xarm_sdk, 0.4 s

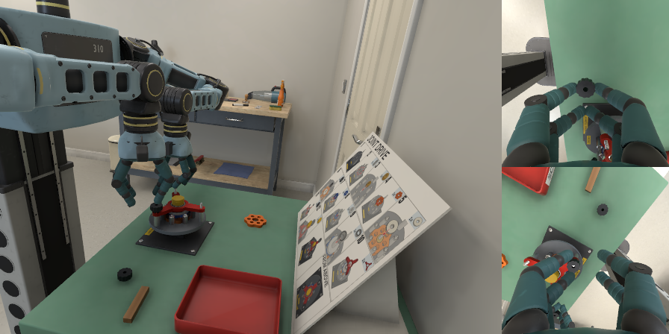R 334 -117 133, 0 0 -100, -83 -56 0, 33, tips 19 -24 131, 19 25 131, -19 24 131, -19 -24 131. L 297 85 74, 0 -1 -100, 100 5 0, 20, tips 19 18 131, 19 -18 131, -19 -6 127, -19 7 127. Base. Camera 647 -584 403, -20 92 -34, 97 24 9
right.set_servo_cartesian([334.0, -117.2, 133.1, -179.9, -0.1, -55.7])
right.set_gripper_position(250)
right.move_thumb(18.8, -24.5, 131.0)
right.move_index(18.6, 24.6, 131.0)
right.move_middle(-18.6, 23.9, 130.8)
right.move_ring(-18.6, -23.7, 130.6)
left.set_servo_cartesian([296.6, 84.6, 74.3, -179.9, 0.4, 92.8])
left.set_gripper_position(152)
left.move_thumb(18.9, 18.4, 130.6)
left.move_index(18.6, -17.8, 130.9)
left.move_middle(-18.6, -6.4, 127.2)
left.move_ring(-18.6, 7.4, 127.4)
base.move(0.0, 0.0, 0.0)

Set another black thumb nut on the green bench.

right.set_servo_cartesian([331.5, -70.2, 116.3, -180.1, 0.1, -56.6])
right.set_gripper_position(251)
right.move_thumb(18.8, -25.0, 131.0)
right.move_index(18.6, 25.1, 131.0)
right.move_middle(-18.6, 24.2, 130.9)
right.move_ring(-18.6, -23.3, 130.7)
left.set_servo_cartesian([293.6, 100.6, 19.4, -180.0, 0.0, 105.7])
left.set_gripper_position(38)
left.move_thumb(18.1, 10.1, 128.2)
left.move_index(18.6, -4.0, 125.7)
left.move_middle(-18.6, -4.5, 126.9)
left.move_ring(-18.6, 5.5, 126.7)
base.move(0.0, -0.1, 0.0)
